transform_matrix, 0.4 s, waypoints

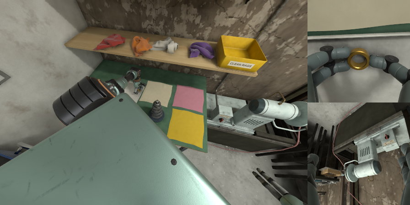R 418 -327 1030, 57 1 -82, 0 100 1, 126, tips 0 -75 146, 12 74 147, -12 74 147. L 404 617 783, 0 0 -100, -91 -41 0, 24, tips 0 22 129, 12 -19 130, -12 -19 130. Base. Head 49 57. Camera 98 52 1558, 36 40 -84, 75 -66 0
right matrix: -0.825 -0.002 0.566 0.418 0.004 1.000 0.009 -0.327 -0.566 0.010 -0.825 1.030; gripper: 0.126; thumb: 0.000 -0.075 0.146; index: 0.012 0.074 0.147; middle: -0.012 0.074 0.147
left matrix: 0.406 -0.914 -0.003 0.404 -0.914 -0.406 0.003 0.617 -0.004 0.002 -1.000 0.783; gripper: 0.024; thumb: 0.000 0.022 0.129; index: 0.012 -0.019 0.130; middle: -0.012 -0.019 0.130
base: 0.000 0.000 0.000
head: 0.848 1.001

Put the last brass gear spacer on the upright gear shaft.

right matrix: -0.825 -0.002 0.566 0.418 0.004 1.000 0.009 -0.326 -0.566 0.010 -0.825 1.030
left matrix: 0.406 -0.914 -0.005 0.404 -0.914 -0.406 0.002 0.616 -0.004 0.004 -1.000 0.789; gripper: 0.009; thumb: 0.000 0.018 0.128; index: 0.012 -0.015 0.129; middle: -0.012 -0.015 0.129
head: 0.847 1.001
